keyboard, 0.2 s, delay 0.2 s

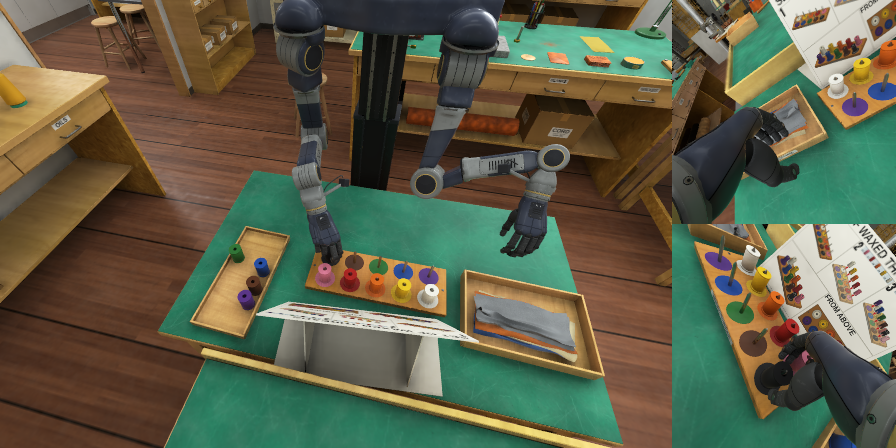R -15 771 538, 0 100 0, 43 0 -90, 50, tips 15 14 125, 24 79 125, 7 79 126, -10 41 65, -21 39 59. L 470 684 506, -12 99 2, 22 0 98, 47, tips 15 -16 124, 21 -78 125, 4 -78 125, -13 -78 122, -28 -80 109. Base. Camera 836, 0 77 64, 100 0 0

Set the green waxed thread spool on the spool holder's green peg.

R> a1 r12 x1 L> x1
